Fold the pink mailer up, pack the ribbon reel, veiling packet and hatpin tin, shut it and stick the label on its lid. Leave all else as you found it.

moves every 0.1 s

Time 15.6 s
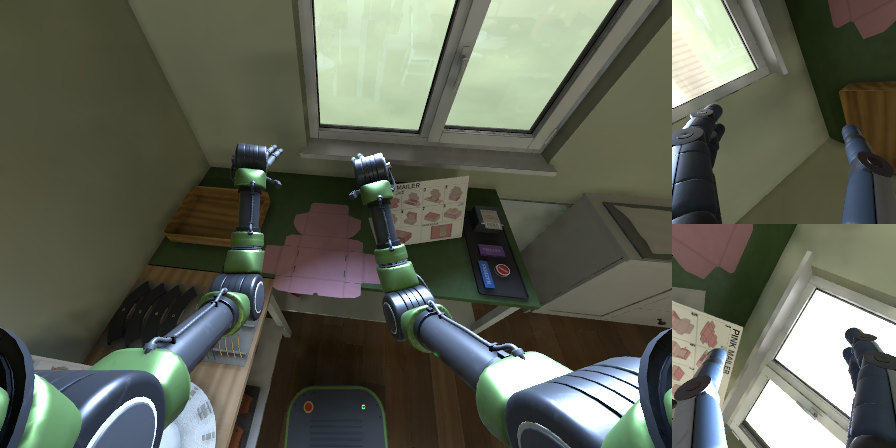C552 R527645418492550586446425538126t500425646i512574647m488574647e541641301 L440645430507550586447575461126t500575645i512426647m488426647e445637308 E500552

R500532498e500528500 L500532498e500528500
R500530498e500527501 L500529498e500527501
R500527498e500526502 L501526498e500526501
R501526499e500526502 L501526499e500526502
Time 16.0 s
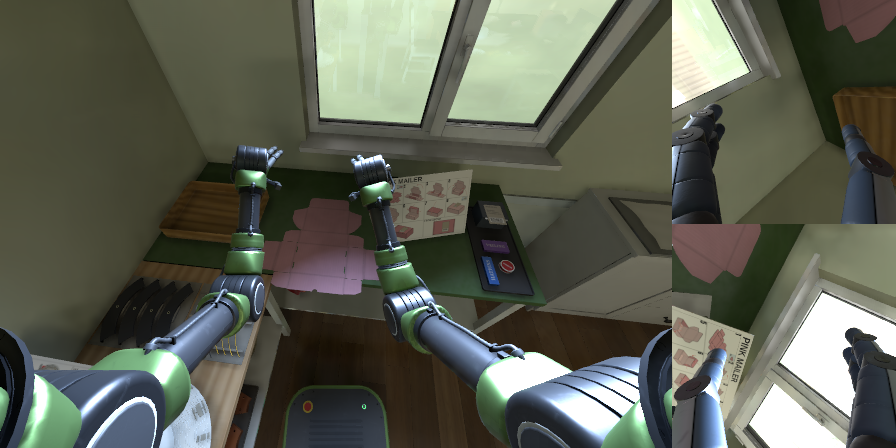C552 R527646418492550586446425538126t500425646i512574647m488574647e542642301 L440646429507550586447575461126t500575645i512426647m488426647e445638308 E500552

R501527499e500526502 L501527499e500526502
R501526499e500526502 L500526499e500526502
R500527499e500526502 L500526499e500526502
R500526499e500526502 L500526499e500526502
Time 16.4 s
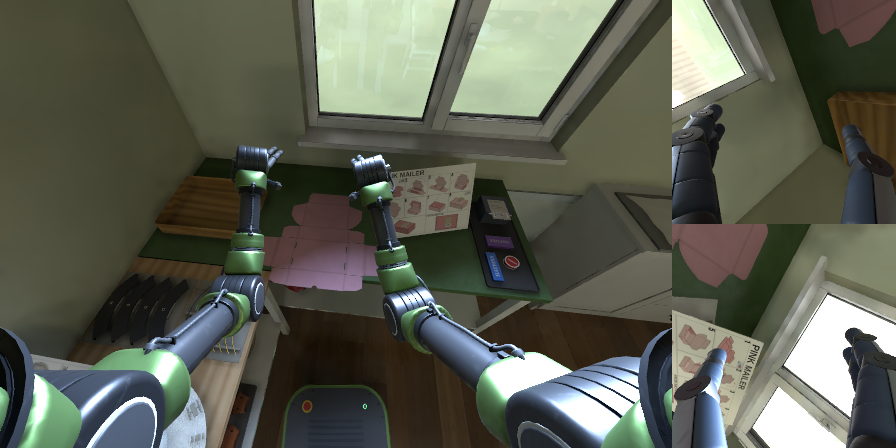C552 R527647418492550586446425538126t500425646i512574647m488574647e542642301 L440646429507550586447575461126t500575645i512426647m488426647e445638308 E500552

R500525499e499526502 L500525499e500526502
R501526498e500527502 L500527499e500526502
R501526498e500527502 L501526499e500527502
R501529499e500528501 L501528498e500528501
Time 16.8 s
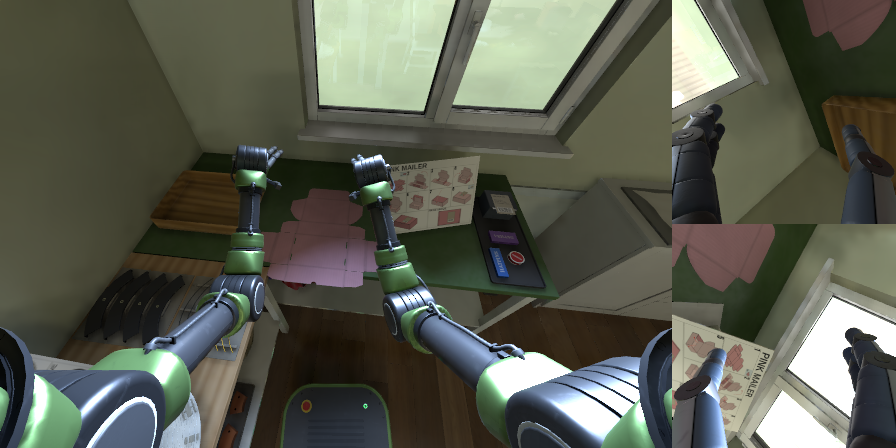C552 R527646418492550586446425538126t500425646i512574647m488574647e542643301 L440646430507550586447575461126t500575645i512426647m488426647e445639308 E500552

R500528499e500527502 L501527498e500528501
R500527499e500527502 L500527499e500527501
R500526499e499526502 L500526499e500526502
R500525499e500526502 L500526499e500526502
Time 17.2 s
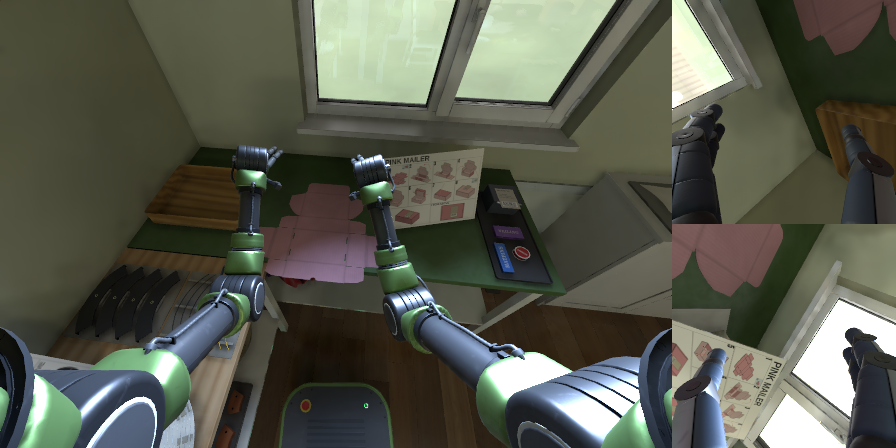C552 R527646418492550586446425538126t500425646i512574647m488574647e541642301 L440646430507550586447575461126t500575645i512426647m488426647e445638308 E500552

R500527499e500527502 L500527499e500526501
R501527499e500527502 L500527499e500527502
R501528499e500528501 L500528499e500527501
R501527499e500527502 L501526499e500527502
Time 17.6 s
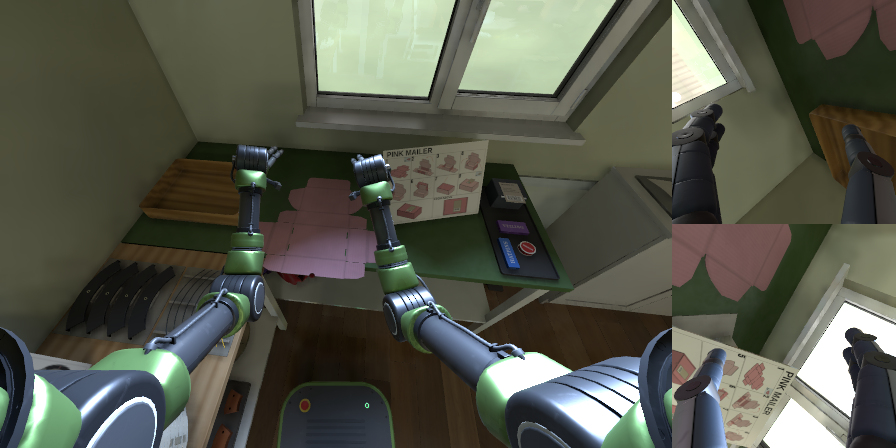C552 R527646419492550586446425538126t500425646i512574647m488574647e541642301 L440646430507550586447575461126t500575645i512426647m488426647e445638308 E500552

R500527499e500527502 L501527499e500527501
R500527498e500527501 L501527499e500527501
R500527498e500527501 L500527499e500527501
R500527498e500527501 L500527498e500527501
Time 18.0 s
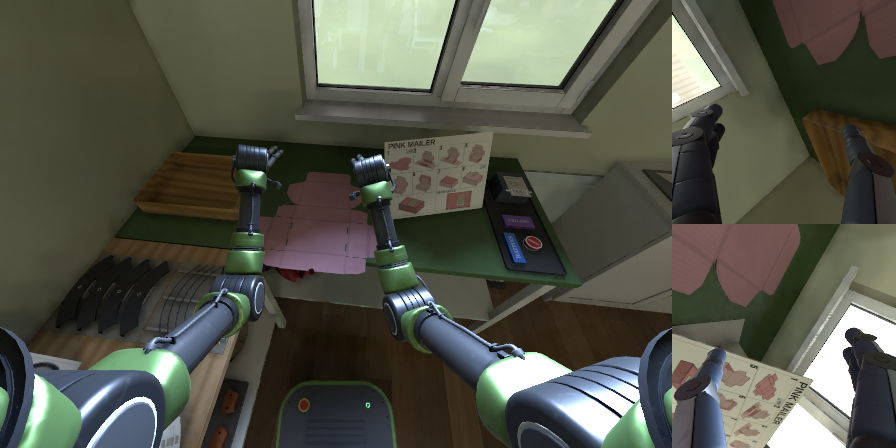C552 R527646418492550586446425538126t500425646i512574647m488574647e541643301 L440646430507550586447575461126t500575645i512426647m488426647e445639308 E500552

R501528499e500527501 L500527498e500527501
R501527499e500526502 L500526499e500527501
R501526499e500526502 L500526499e500526502
R500526499e500526502 L501526499e500526502
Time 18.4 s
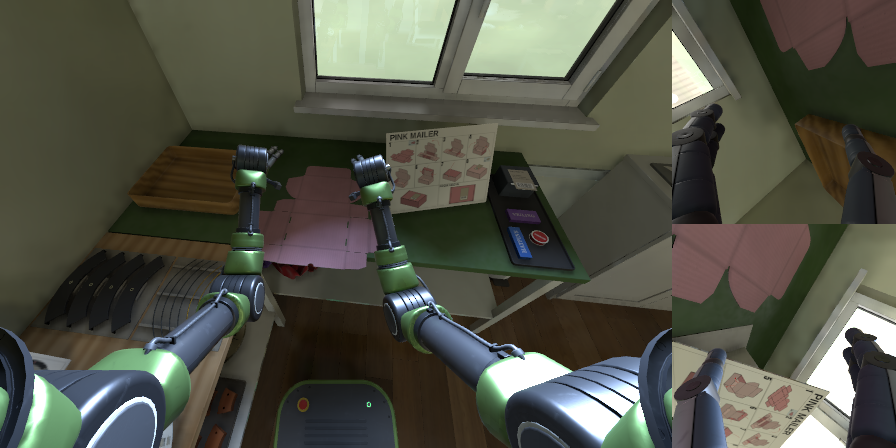C552 R527646418492550586446425538126t500425646i512574647m488574647e542642301 L440646430507550586447575461126t500575645i512426647m488426647e445638308 E500552

R500526499e500526502 L501526499e500526501
R500526499e500526502 L501526499e500526501
R500525499e500526502 L500525499e500526502
R500523499e499526503 L500523499e500526502
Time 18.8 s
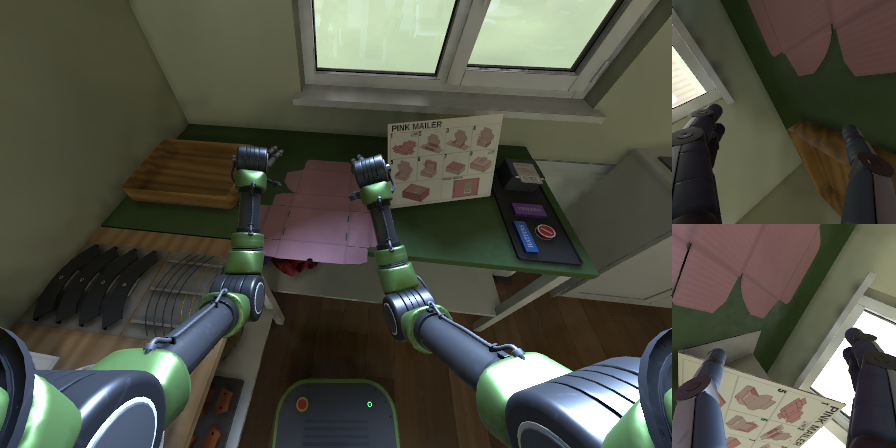C552 R527646418492550586446425538126t500425646i512574647m488574647e541642301 L440646430507550586447575461126t500575645i512426647m488426647e445638308 E500552

R500520499e499524504 L500520499e500524503
R501515499e499519503 L500515499e500519503
R501510499e500513503 L500510499e500513502
R501506499
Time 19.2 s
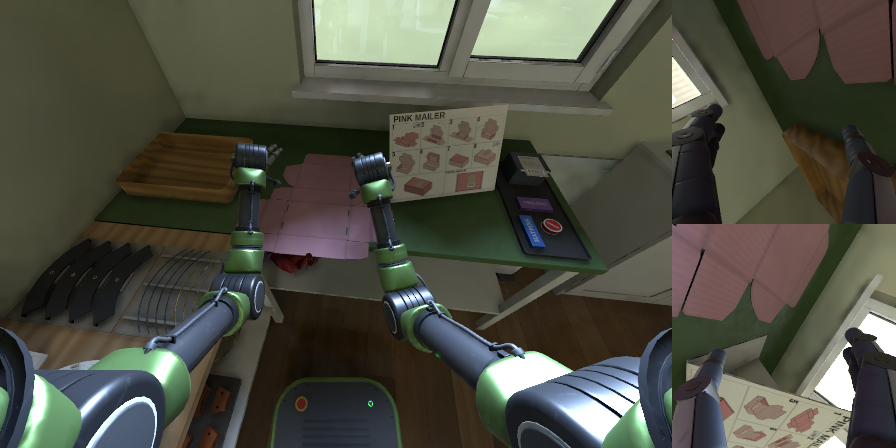C552 R527644418492550586446425538126t500425646i512574647m488574647e541641302 L440644430507550586447575461126t500575645i512426647m488426647e445637309 E500552

hold
R500501499
hold
hold
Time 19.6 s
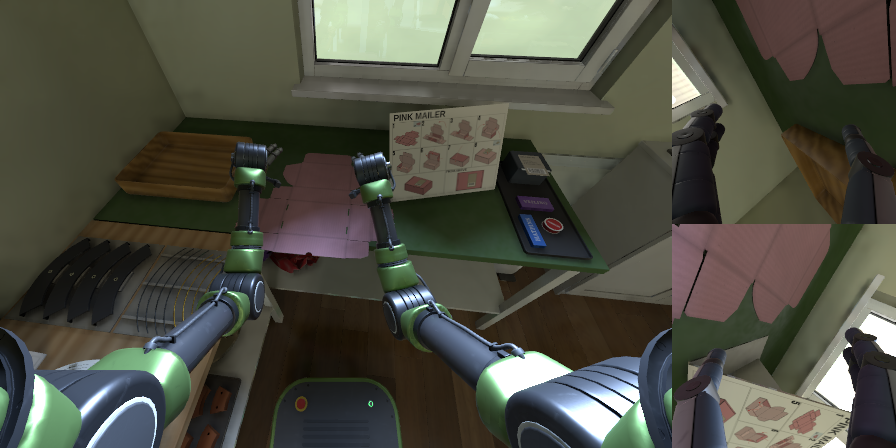C552 R527644419492550586446425538126t500425646i512574647m488574647e541641302 L440644430507550586447575461126t500575645i512426647m488426647e445637309 E500552

R503516499 L506517501
R506530499 L510531502
R506534498 L511536501500501500500
R504526497500501500500 L508527499
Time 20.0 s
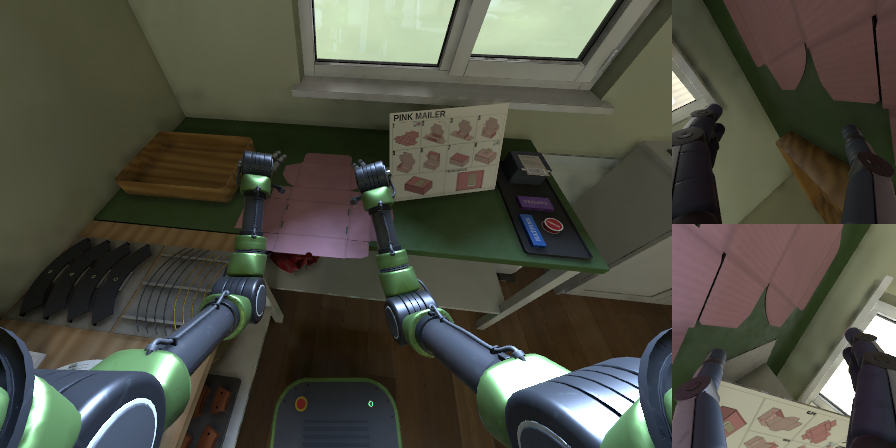C552 R528652418492550586446425538126t500425646i512574647m488574647e542643299 L442653430507550586447575461126t500575645i512426647m488426647e446638307 E500552

R501517494 L505516497
R500510492 L505510494500500500500
R499505489 L507505489
R500503485 L512504483
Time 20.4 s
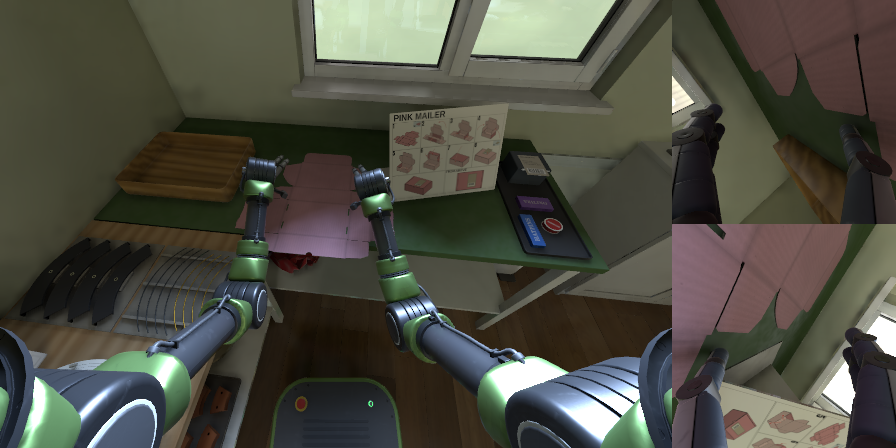C552 R528655417493550586446425539126t500428647i512574647m488574647e543645297 L444655429507550586446575462126t500572647i512426647m488426647e447640305 E500552

R504503482t500497499 L516503477t500503499
R510502480 L518503471t500504498
R515502480t500494498 L519502468t500506498
R518501481t500493497 L519502467t500507497
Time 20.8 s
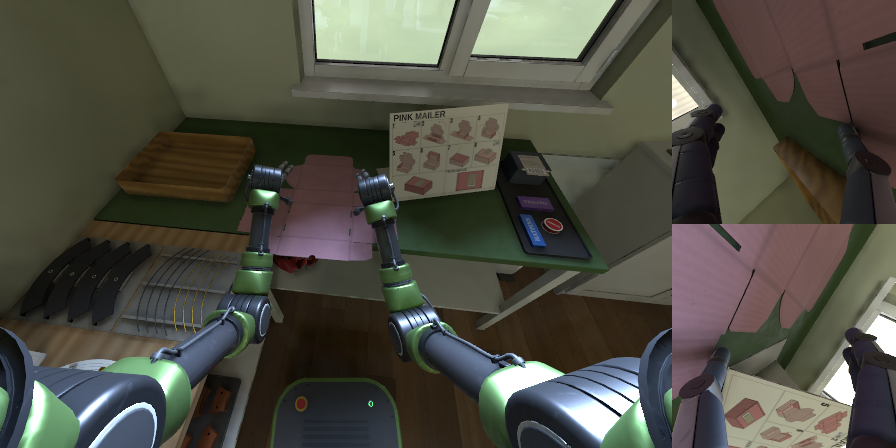C552 R531655411493550586446425538126t500429647i512574647m488574647e544648293 L449655421507550587446575462126t500571647i512426647m488426647e449644299 E500552

R518502482t500492497 L518502468t500508497
R519502483t500492496 L518503469
R520502483t500492496 L518503469t500508496
R520502483 L519503469
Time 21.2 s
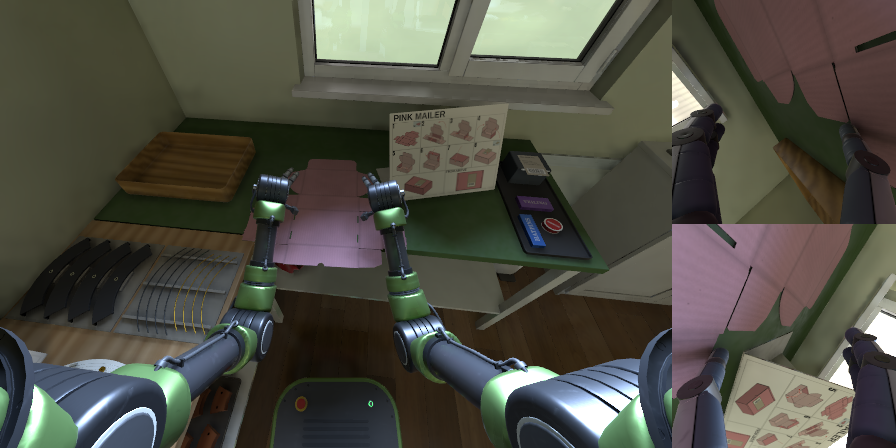C552 R537655406493550586446425538126t500427646i512574647m488574647e547650288 L454655411507549587445575462126t500573647i512426647m488426647e450648292 E500552

R520502482t500491496 L520503469t500508496
R519502483t500491496 L519503471t500508496
R516503486t500491496 L516503475t500508496
R512502490 L511503482
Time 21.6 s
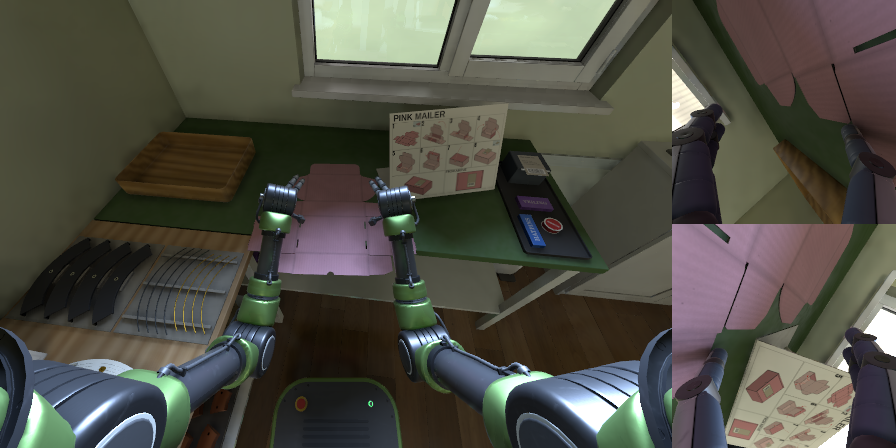C552 R542655401493550587446425538126t500426646i512574647m488574647e549652284 L460655403507550587445574462126t500574645i512426647m488426647e452652286 E500552

R508500496t500491496 L505501491t500508497
R505496501 L500496499
R502487504t500492496 L496488503
R501480505 L494480504
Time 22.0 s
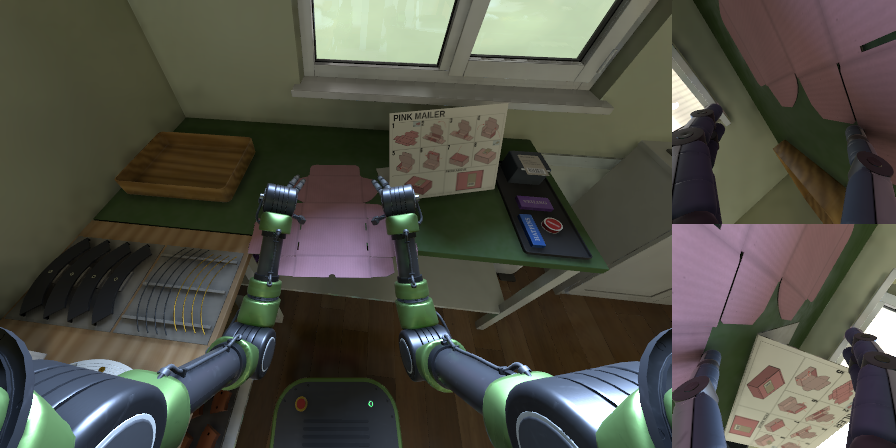C552 R543653401493550586446425539126t500419643i512574647m488574647e550652284 L460654402507550586446575461126t500580643i512426647m488426647e452652285 E500552

R500480504t500500499 L495480503
Rt500505503 L497486501t500496502
Rt500506503 Lt500494502
R500497499t500505503 Lt500494502
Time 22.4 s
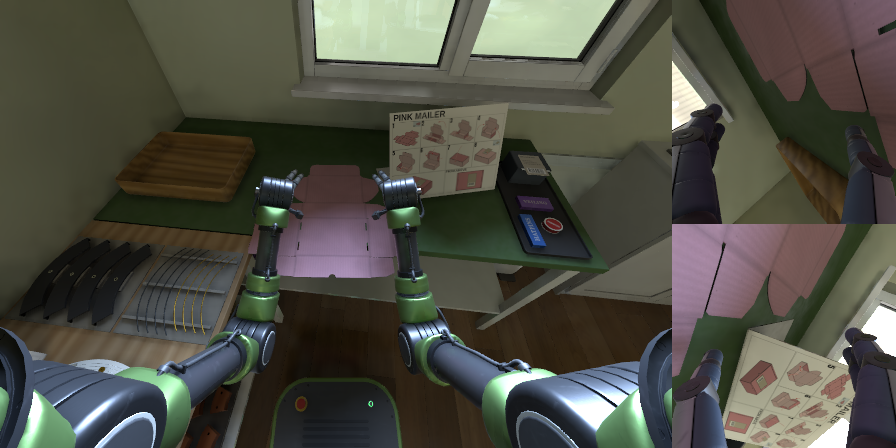C552 R543649402493550586446425539126t500423645i512574647m488574647e549651287 L459649403508550586446575461126t500577645i512426647m488426647e452651287 E500552

Rt500503501 Lt500497501
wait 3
R499499500 L500499500
hold
hold
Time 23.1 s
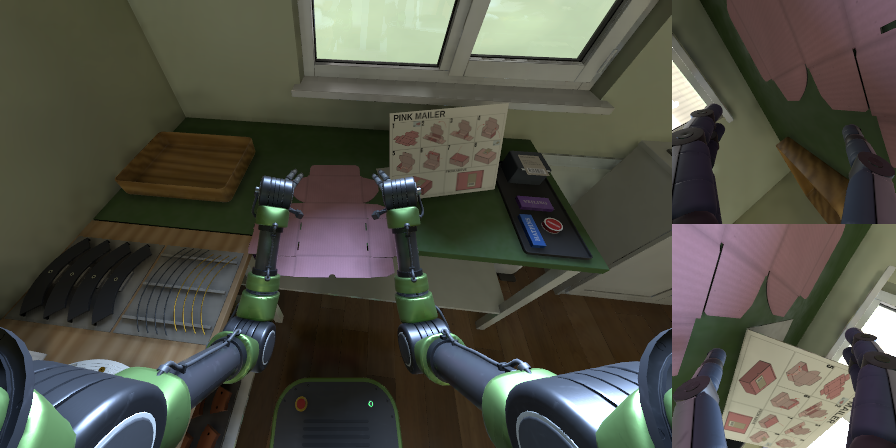C552 R543649402493550586446425539126t500425645i512574647m488574647e549651287 L459649403508550586446575461126t500576645i512426647m488426647e452650288 E500552

hold
hold
L497508501
L495516503
L496521502
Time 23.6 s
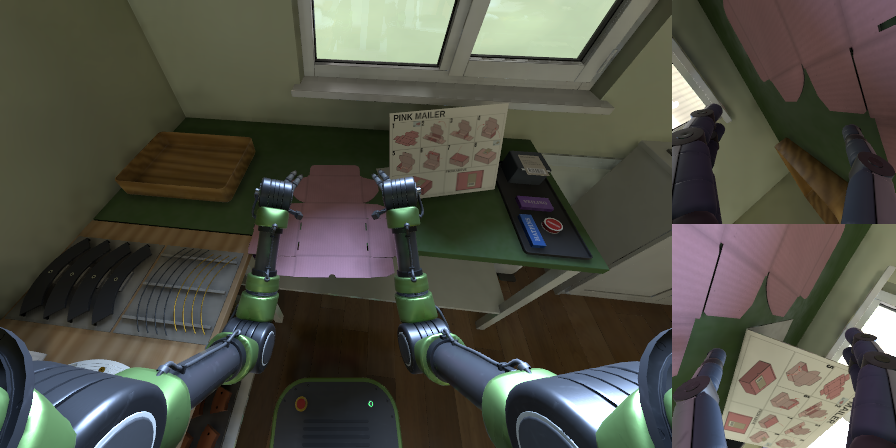C552 R543649402493550586446425539126t500425645i512574647m488574647e549651287 L458652404508550586446575461126t500576645i512426647m488426647e451651287 E500552

L500518499
L506512493
L512505489
L515504486
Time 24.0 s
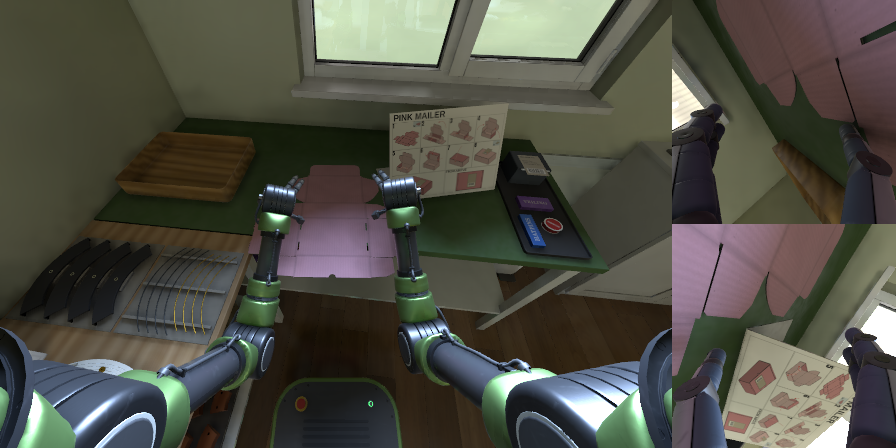C552 R543649402493550586446425539126t500425645i512574647m488574647e549651287 L460655403507550586446575461126t500572647i512426647m488426647e451652285 E500552

L516503486
L512503489t500504498
Lt500505498
L500499498t500506498
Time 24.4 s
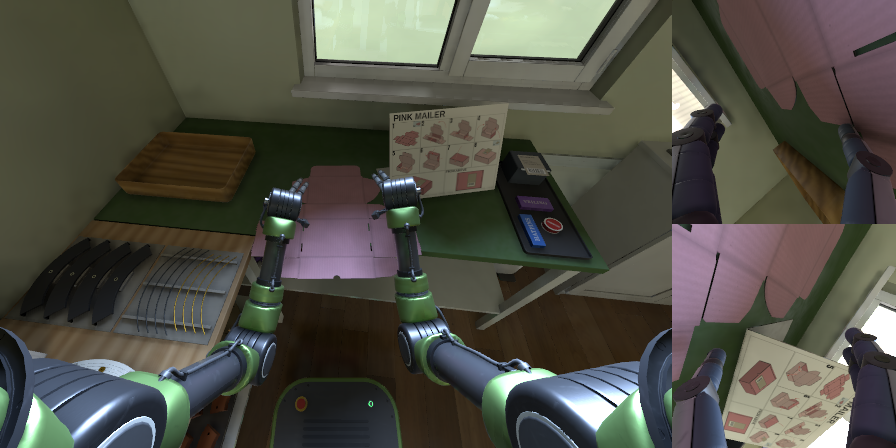C552 R543649403493550586446425539126t500425645i512574647m488574647e549651287 L463656400507550586445575462126t500571647i512426647m488426647e452653283 E500552

L496495502t500507497
L492486503t500508497
L491479503
L493479502t500502499
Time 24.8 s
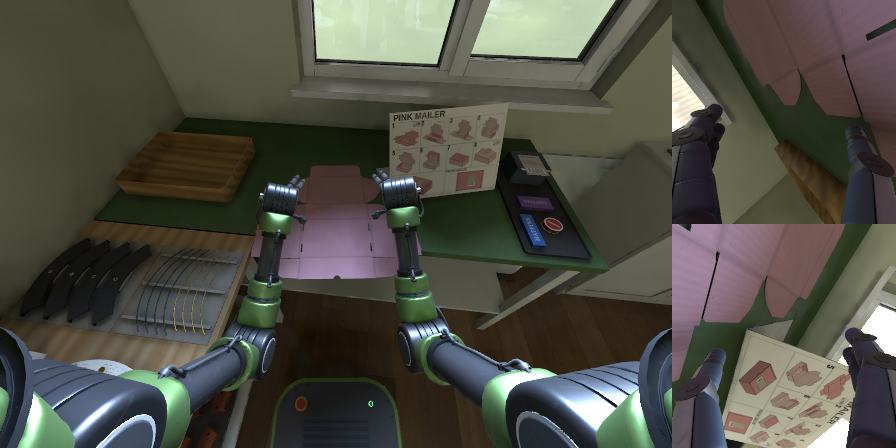C552 R543649402493550586446425539126t500425645i512574647m488574647e549651287 L461651401507550586446575461126t500579644i512426647m488426647e452652284 E500552

Lt500497501
hold
Lt500497501
hold
hold
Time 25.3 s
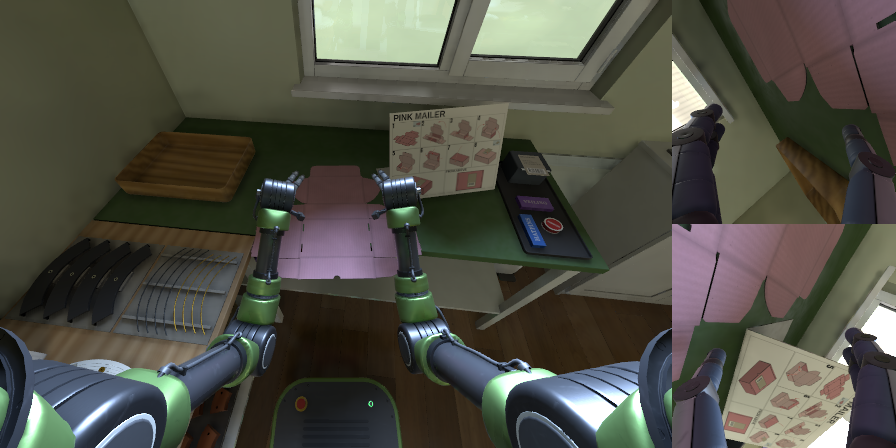C552 R543649402493550586446425539126t500425645i512574647m488574647e549651287 L460649401508550586446575461126t500575645i512426647m488426647e452651286 E500552

R503498499501492502500 L507500486504506500500
R507498499502484504500 L514500474508513500500
R510497498503478505500 L520500462511519500500
R511496498503475506500 L522499458513521500500
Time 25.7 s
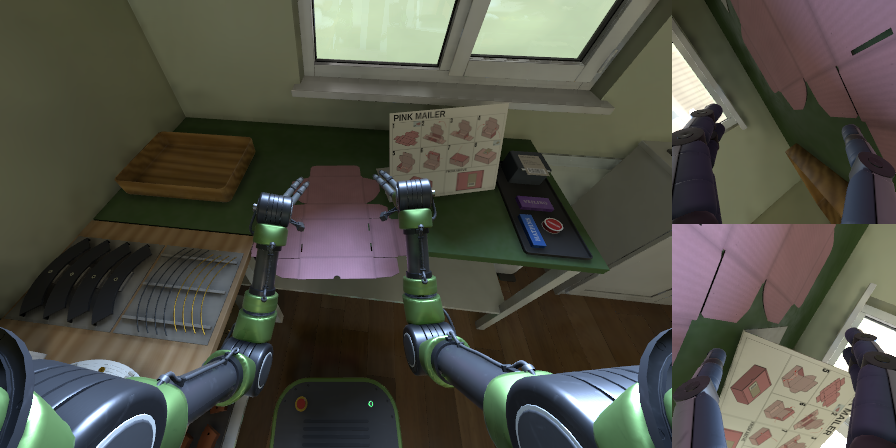C552 R545649402477548585444422529126t500425645i512574647m488574647e552651286 L465649393519543588442578475126t500575645i512426647m488426647e450654278 E500552

R511496498503475506500 L523500457513521500500
R511496499503475506500 L523501457513521500500
R511497499504475506500 L523501457512521501500
R511497498504475506500 L523500456512521501500
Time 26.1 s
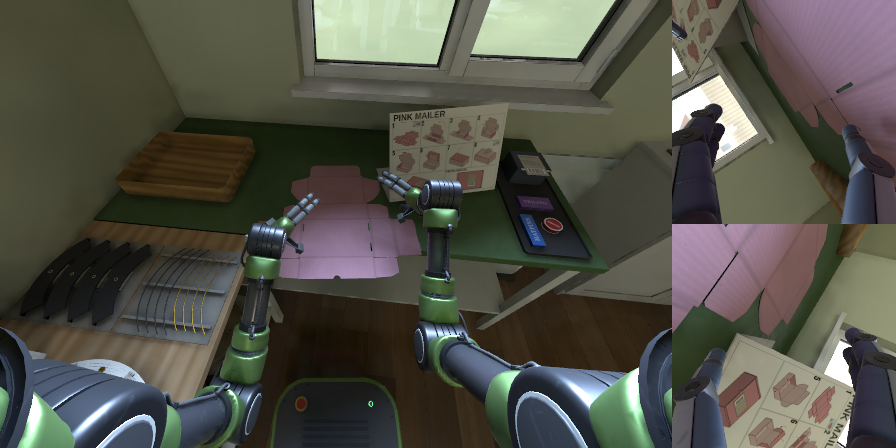C552 R547648402451543576444418510126t500425645i512574647m488574647e558651286 L473650380540531586439579500126t500575645i512426647m488426647e447659259 E500552

R510497498504475506500 L524500455512522501500
R510497498504475505500 L525501454511522501500
R510496499504475505500 L525501454510523502500
R510497499504475505500 L525501453509523503500
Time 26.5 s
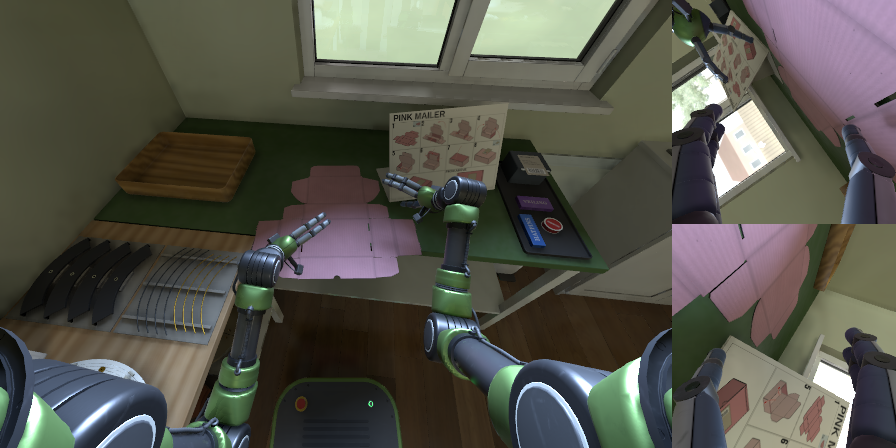C552 R550647402429536561449415491126t500425645i512574647m488574647e563650290 L481650365560523577440576524126t500575645i512426647m488426647e444659243 E500552

R510497498504475506500 L526501453508523504500
R510497498504475506500 L526501453508523504500
R510496498504475506500 L527502453507523504500
R510497498504475506500 L527502453507523505500
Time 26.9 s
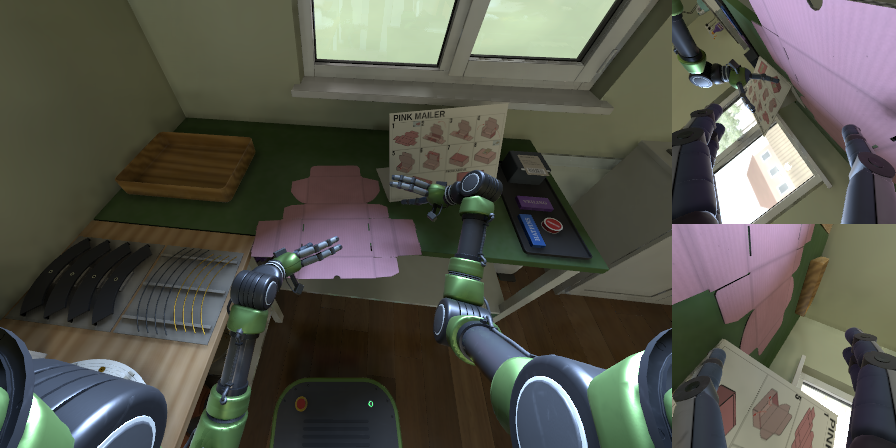C552 R552646401415530543458413476126t500425645i512574647m488574647e569645296 L489650352574520564444571543126t500575645i512426647m488426647e441657230 E500552

R509497498504475506500 L527502453507523505500
R509497497504475506500 L526501455506522505500
R508497497504475506500 L518501467505516503500
R509497497504476506500 L510500481502510502500
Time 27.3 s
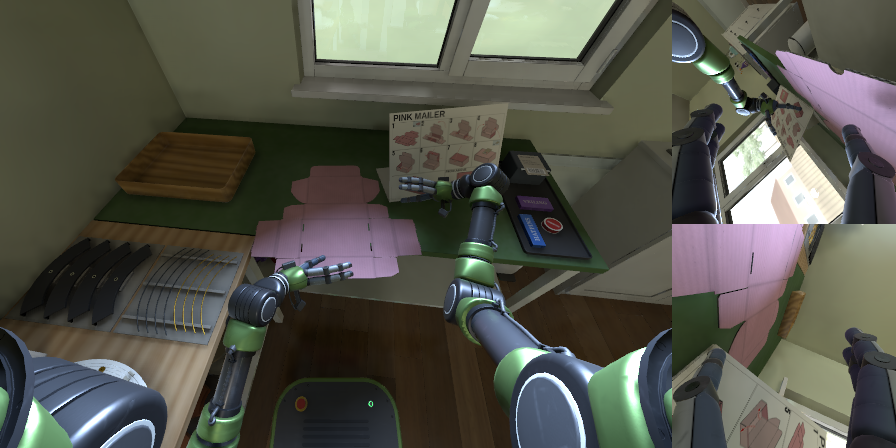C552 R555645400403521515475411461126t500425645i512574647m488574647e575638305 L498651337587521545453565560126t500575645i512426647m488426647e438655222 E500552

R508496497504476506500
R508496497505476506500
R507496496505475506500
R507496495505475505500
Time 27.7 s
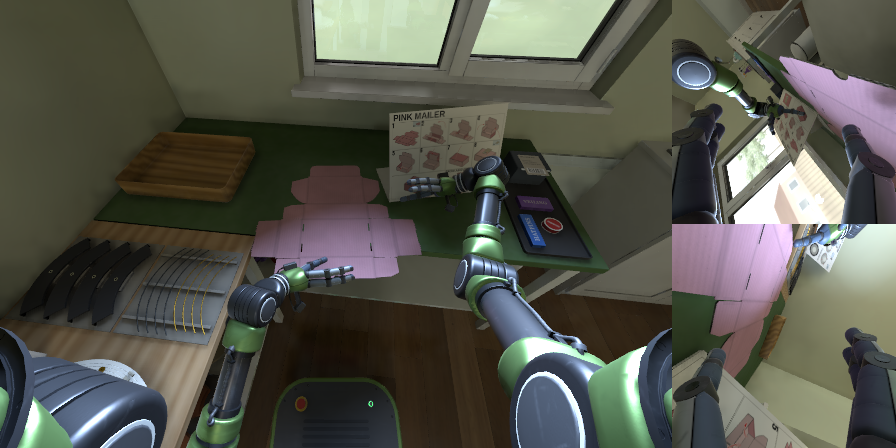C552 R558644398402514489493412452126t500425645i512574647m488574647e580628314 L499651336588521543454564561126t500575645i512426647m488426647e438655222 E500552

R506495494505475505500
R506495493505477505500
R504496494504483504500
hold
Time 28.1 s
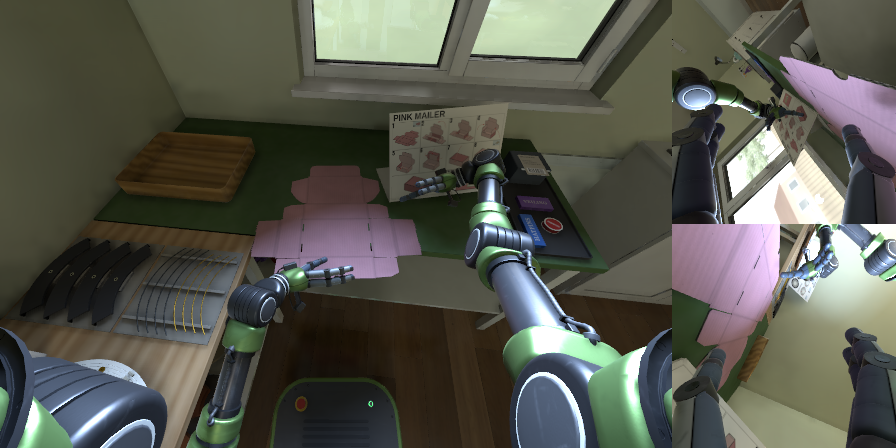C552 R560643396406510466510415448126t500425645i512574647m488574647e584613325 L499651336588521543454564561126t500575645i512426647m488426647e438655221 E500552

R500498497
hold
hold
hold
L500512499
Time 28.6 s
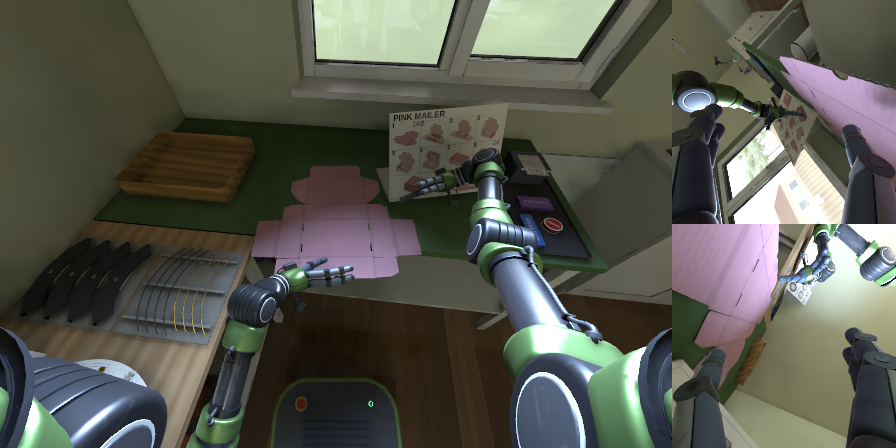C552 R560643396407510465511415448126t500425645i512574647m488574647e584611326 L499651336588521543454564561126t500575645i512426647m488426647e438655221 E500552

L500523499
L500529499
L499527500
L499524501
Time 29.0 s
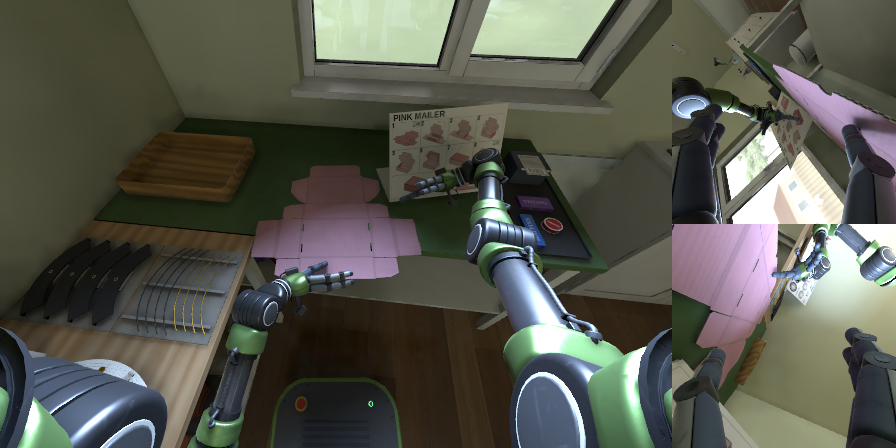C552 R560643396407510465511415448126t500425645i512574647m488574647e584611326 L499658336588521543455564562126t500575645i512426647m488426647e438654219 E500552

R498501499 L499522501
R493511499500500499500 L500516500t500501500
R486521499500499499500
R472524500499498499500
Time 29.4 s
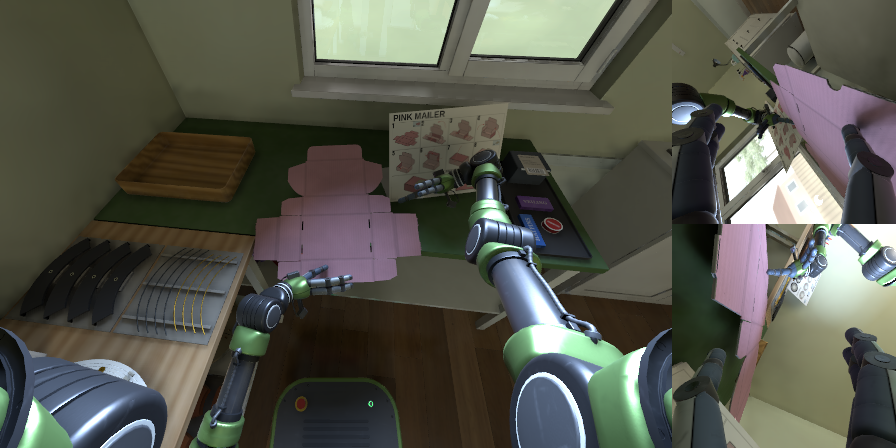C552 R559646396407510465510415448126t500425645i512574647m488574647e583611326 L499664336588521543454564562126t500575646i512426647m488426647e437654219 E500552

R458521502499497499500
R446513505 L499500499
R440507508501498499500
R439502509502499499500 Lt500501499
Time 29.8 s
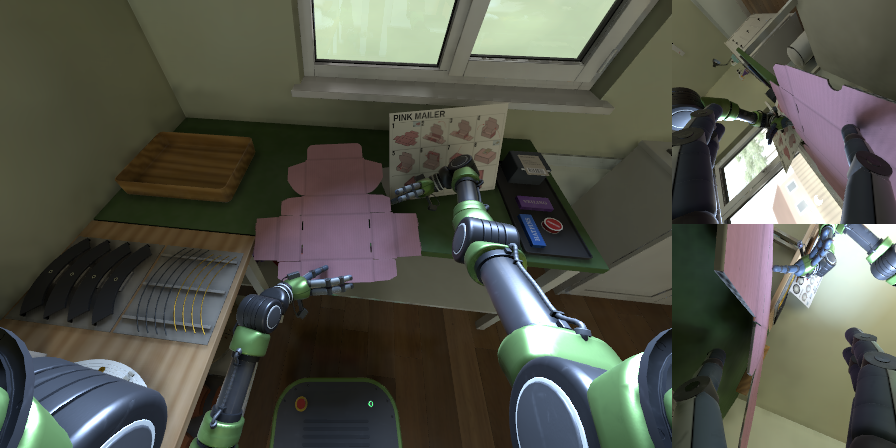C552 R544652397408511462511415449126t500425645i512574647m488574647e576612328 L499664336588521543454564562126t500575646i512426647m488426647e437654218 E500552

R442500508503500499500 L499497501
R458499505 L499483510
R476499502502501500500 L500468523
L500462541t500502500
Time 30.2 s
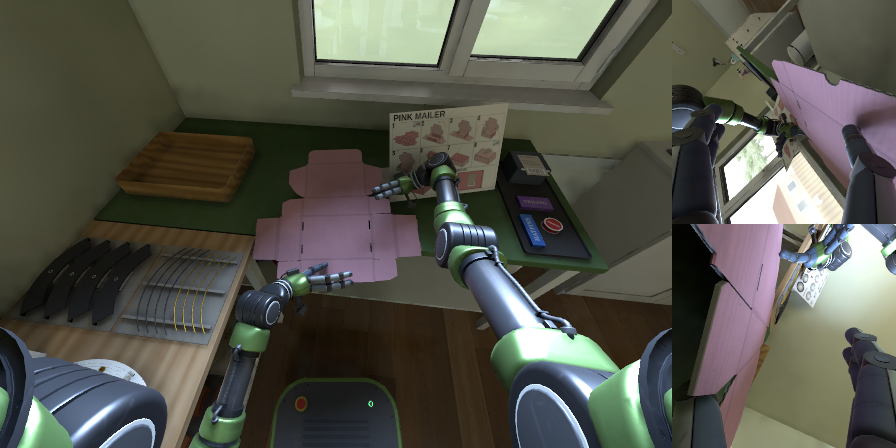C552 R529652400408513462511416447126t500425645i512574647m488574647e568615328 L499660339588521543454564561126t500575645i512426647m488426647e439655222 E500552

L500468555t500501500
L499481565t500499500
L499495565
L498508552t500499500
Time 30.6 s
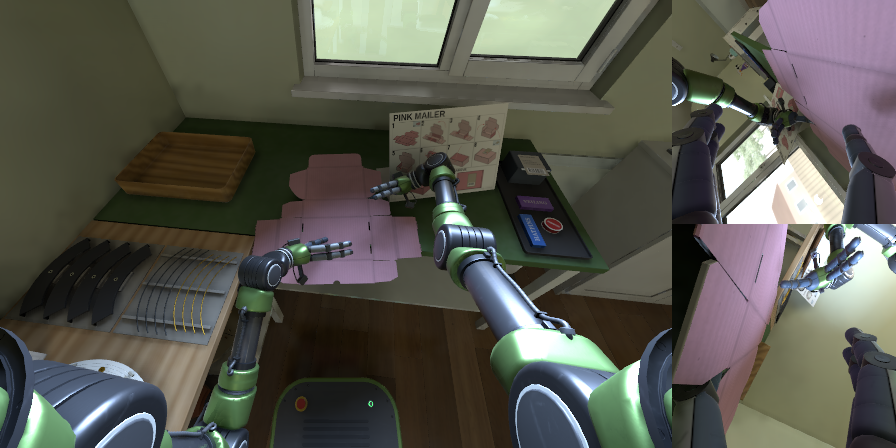C552 R528652400408512462511416447126t500425645i512574647m488574647e568616327 L499653358588521543455565562126t500575645i512426647m488426647e444659243 E500552

L499516534
L499520517
R500498498t500501501 L500520506
R500495499502502501500 L500517501t500505499
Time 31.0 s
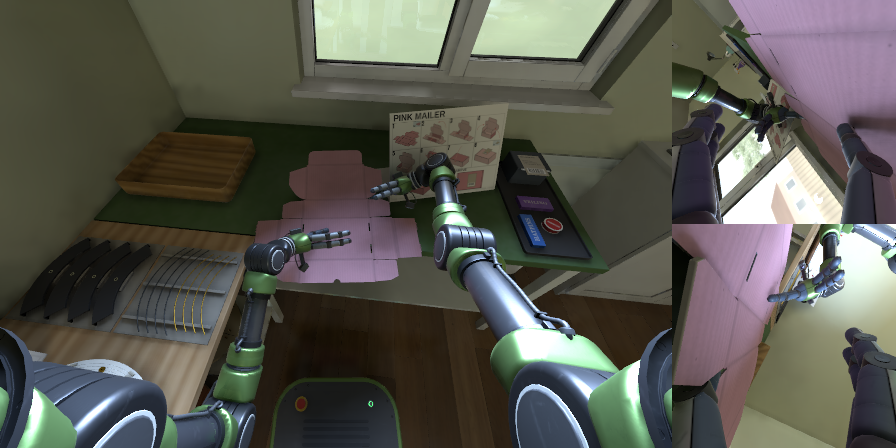C552 R529652400408513462510416446126t500422644i512574647m488574647e568616327 L498657367588521543454563562126t500568648i512426647m488426647e445659250 E500552

R500491498503504503500 Lt500509497
R503485494502503508500t500505502 Lt500512496
R508481489499500512500t500506503 L504511498497501499500t500515494
R512478484495499517500t500507503 Lt500517493
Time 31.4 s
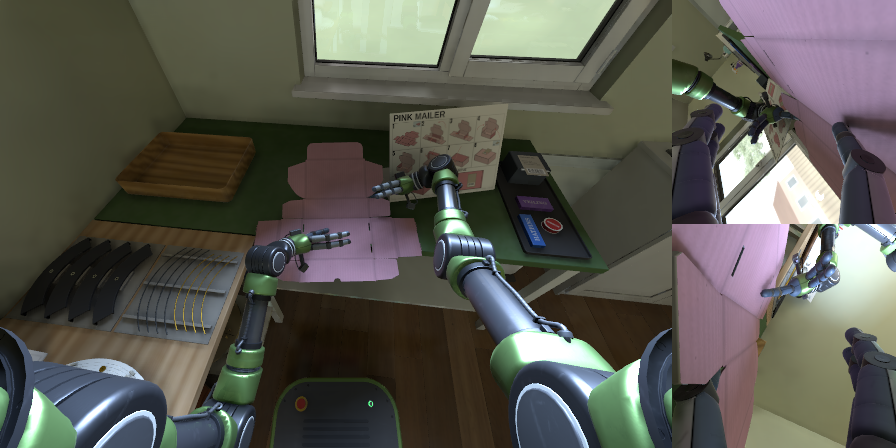C552 R529648399406507465514418445126t500422644i512574647m488574647e569620324 L498658368587521545453562563122t500565649i512426647m488426647e445659250 E500552

R514479480492499519500t500507503 Lt500519492
R513482478488499519500t500508503 Lt500521491
R512485478485498517500 Lt500522490
R511489479482498514500t500508503 Lt500523489
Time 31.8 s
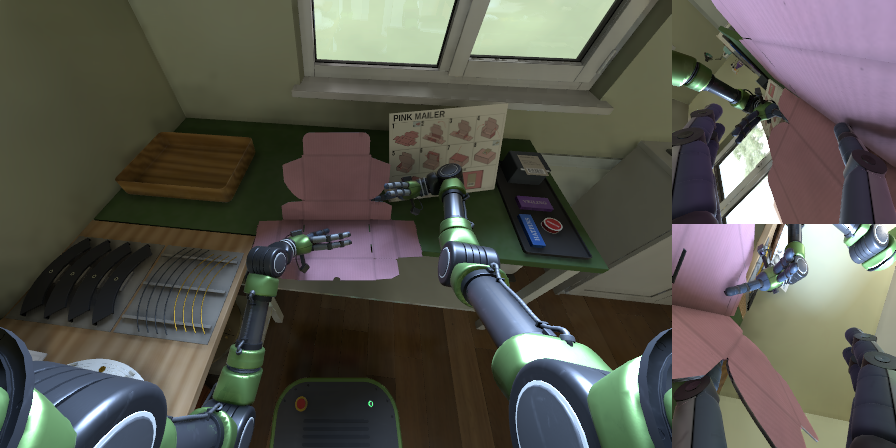C552 R533643394407487465529417453126t500423645i512574647m488574647e572624321 L498658367587521545453562563124t500567649i512426647m488426647e445659249 E500552

R509493479481497512500 Lt500523488
R506500473484497506500 Lt500524488
R504505470489497502500t500507502 Lt500524488
R502503486495498501500 Lt500525487
